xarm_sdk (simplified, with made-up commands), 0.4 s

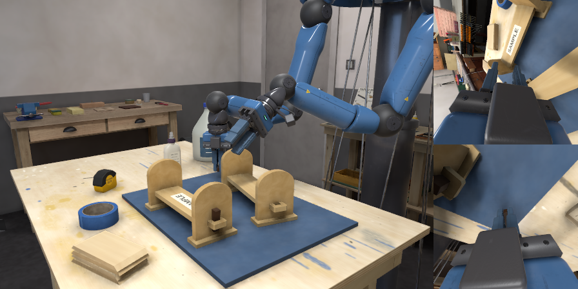R 504 -254 50, 0 1 -100, 66 -75 -1, 9. L 620 -18 194, 79 0 -62, -61 -11 -78, 34. Base. Camera 1161 676 412, -56 -80 -24, -82 58 -2
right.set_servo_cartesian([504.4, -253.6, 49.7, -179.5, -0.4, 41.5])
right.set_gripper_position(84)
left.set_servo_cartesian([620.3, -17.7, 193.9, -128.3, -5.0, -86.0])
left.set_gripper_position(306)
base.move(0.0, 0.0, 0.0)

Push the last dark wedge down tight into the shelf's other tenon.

right.set_servo_cartesian([563.5, -208.3, 108.0, -173.9, -2.5, 27.2])
right.set_gripper_position(3)
left.set_servo_cartesian([615.5, -16.9, 192.4, -119.7, -0.1, -97.6])
base.move(-0.1, 0.1, 0.0)
